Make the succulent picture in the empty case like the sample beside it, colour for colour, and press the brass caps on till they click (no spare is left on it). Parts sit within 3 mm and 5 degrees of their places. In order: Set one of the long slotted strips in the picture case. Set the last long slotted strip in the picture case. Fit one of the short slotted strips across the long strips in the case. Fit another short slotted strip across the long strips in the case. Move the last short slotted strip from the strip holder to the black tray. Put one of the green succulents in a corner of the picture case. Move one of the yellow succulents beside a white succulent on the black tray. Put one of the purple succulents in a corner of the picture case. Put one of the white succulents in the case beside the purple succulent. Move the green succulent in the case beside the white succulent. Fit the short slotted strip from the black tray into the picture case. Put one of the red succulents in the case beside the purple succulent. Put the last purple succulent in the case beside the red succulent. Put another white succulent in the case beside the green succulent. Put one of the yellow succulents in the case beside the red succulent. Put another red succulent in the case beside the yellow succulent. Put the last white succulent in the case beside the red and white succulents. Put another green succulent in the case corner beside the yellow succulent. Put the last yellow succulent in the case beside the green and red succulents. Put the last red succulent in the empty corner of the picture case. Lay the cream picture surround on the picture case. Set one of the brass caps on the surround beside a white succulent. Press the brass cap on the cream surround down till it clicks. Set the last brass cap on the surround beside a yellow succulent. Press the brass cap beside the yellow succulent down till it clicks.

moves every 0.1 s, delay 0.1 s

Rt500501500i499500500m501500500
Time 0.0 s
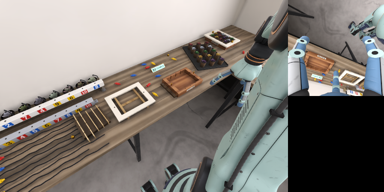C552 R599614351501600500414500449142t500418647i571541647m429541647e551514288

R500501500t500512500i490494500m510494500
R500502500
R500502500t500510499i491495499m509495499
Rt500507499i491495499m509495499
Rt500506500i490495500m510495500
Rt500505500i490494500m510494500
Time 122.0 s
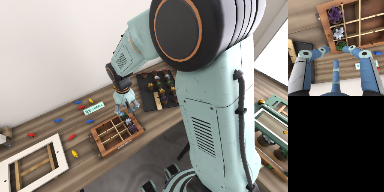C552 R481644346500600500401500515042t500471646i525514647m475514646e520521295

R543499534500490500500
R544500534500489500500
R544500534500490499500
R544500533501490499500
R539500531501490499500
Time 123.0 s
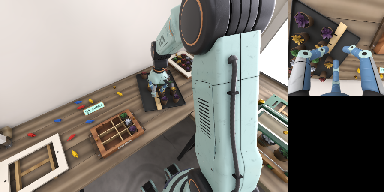C552 R519645375499600499401499484042t500470646i525514647m475514646e532526309

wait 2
Rt500498501i503502501m497502501
Rt500485505i513508504m486508505
Rt500467505i529517504m470517505
Rt500458500i537521500m462522500
Rt500467496i532519496m468519495
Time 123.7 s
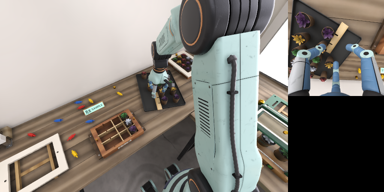C552 R519645375500600500401500484075t500454651i539522651m461522651e532526309

Rt500479495m481511495
Rt500489497
hold
hold
Rt500501501
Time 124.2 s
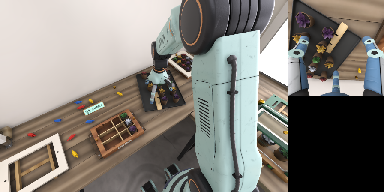C552 R519645375500600500401500484142t500417646i570541647m429541647e532526309

Rt500514501i490494500m510494500
Rt500514500
Ri491495499m509495499
Rt500506499i492495499m508495499
Rt500506500i491494500m509495500
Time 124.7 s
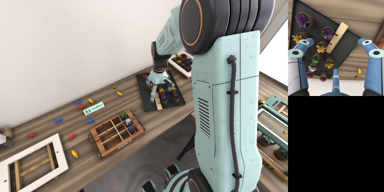C552 R519645375500600500401500484124t500430647i560535647m439535647e532526309

Rt500506500i490494500m510494500
Rt500506500i490494500m510494500
Rt500507500i490494500m510494500
Rt500508500i490494500m510494500
Rt500508500i490494496m510494497
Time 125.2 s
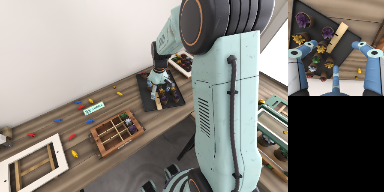C552 R519645375500600500401500484095t500440647i546526647m454526647e532526309

Rt500508500i490494492m510494493
Rt500509500i488493487m511494488
Rt500509498i496498494m505498494
Rt500512493i496498494m504498494
Rt500512489m502499496
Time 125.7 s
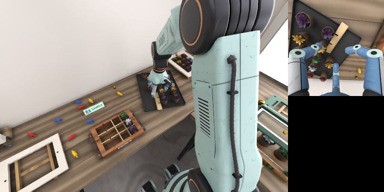C552 R519645375500600500401500484061t500454646i529517636m470517637e532526309

Rt500510489i500500499m501499498
Rt500506498i496498498m504498498
Rt500498503i500500499m501500499
Rt500500499m500500499
Rt500501497i499500499m501499499
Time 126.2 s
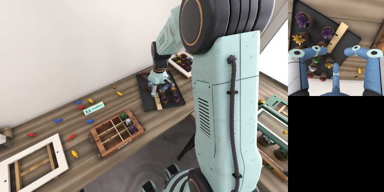C552 R519645375500600500401500484047t500467638i526515632m473516633e532526309

Rt500503498i496497498m504497498
Rt500501498i501500500m499500500
Ri502501501
hold
Rt500500499
